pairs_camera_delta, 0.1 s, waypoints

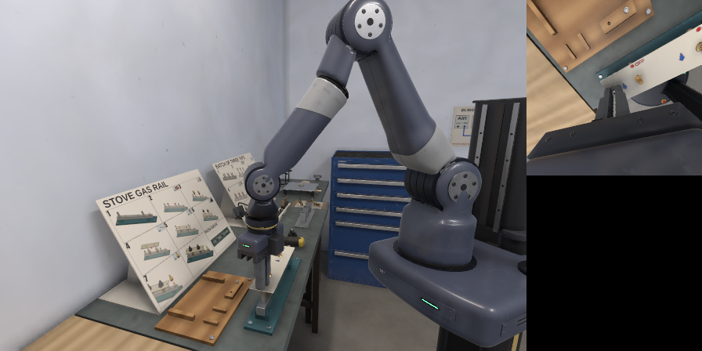R -2 230 579, 1 98 20, 53 -17 83, 7. Base. Camera 438, -2 -98 -20

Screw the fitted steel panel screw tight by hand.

position x=+0 y=+0 z=+0 rotation rx=+0.8 ry=+38.1 rz=+7.6 grip=-7 | base forward=+0 left=+0 turn_left=+0.0
